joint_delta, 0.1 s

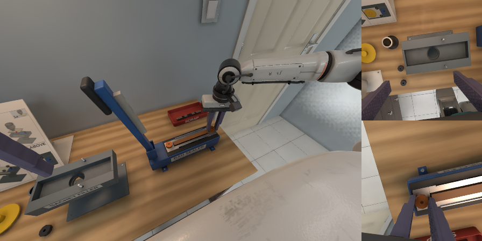R joints 109 64 -117 115 -87 78 -110, 407 -307 94, 1 0 -100, 36 93 0, 26. L joints 117 61 -88 122 115 -104 65, 340 250 272, 0 0 -100, 0 -100 0, 128. Torso joints 329. Base. Head -24 47. Camera 143 -32 518, 62 -28 -73, -41 -91 0

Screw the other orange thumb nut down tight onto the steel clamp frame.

R492501510501496505772474 B500500500 E499499
